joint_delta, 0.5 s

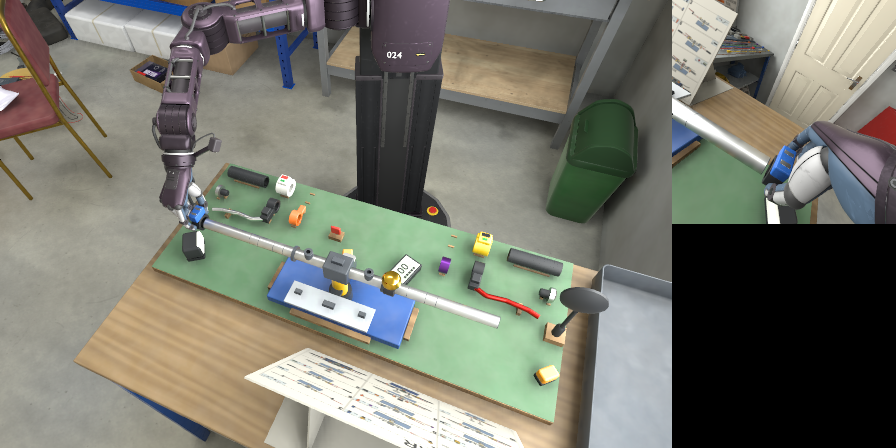R joints 96 76 -106 80 87 -41 32, 544 -450 1006, 9 23 -97, 94 -35 1, 20, tips 12 17 104, 13 60 105, 5 38 53, -8 36 47, -18 35 43. Torso joints 704. Base. Camera 1082 -98 1725, -59 -7 -80, -5 100 -5

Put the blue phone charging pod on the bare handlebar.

R499498500514483505525485t501510498i501490498m500499501r500500500l500500500 B500500500
